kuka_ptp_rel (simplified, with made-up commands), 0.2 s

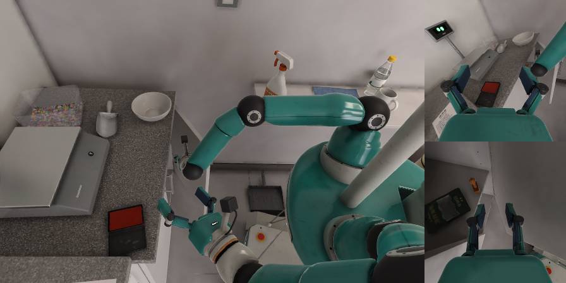R joints -10 90 64 87 -63 141, 635 -171 185, 39 -65 -64, -85 -52 0, 42. L joints 26 24 138 115 66 -26, 508 186 536, 80 -60 -7, -57 -70 -44, 96. Torso joints 488. Camera 396 442 1048, 12 -64 -76, -97 -24 5

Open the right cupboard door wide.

R: PTP_REL {A1 0.14, A2 0.17, A3 -0.32, A4 -0.04, A5 0.07, A6 -0.17}
